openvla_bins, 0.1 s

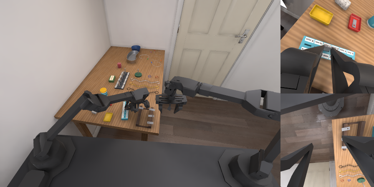R 153 97 673, 1 72 70, -100 -2 3, 66. L -99 103 858, -63 54 55, -6 -74 67, 15. Camera 730, 0 -71 -70

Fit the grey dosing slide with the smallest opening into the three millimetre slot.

128 128 128 128 128 128 255 128 129 129 127 128 129 44
